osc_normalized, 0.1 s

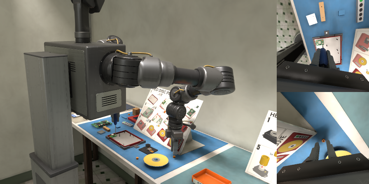R 402 -219 37, 0 0 -100, -57 -82 0, 24. L 327 155 114, 0 0 -100, 90 -44 0, 19. Base. Camera -483 -906 622, 66 71 -25, 73 -68 1

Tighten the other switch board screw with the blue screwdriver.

[0.000, 0.000, 0.000, 0.000, 0.000, 0.000, 0.57, 0.001, 0.002, -0.015, 0.000, 0.000, 0.071, 1.00, 0.000, 0.000, 0.000]
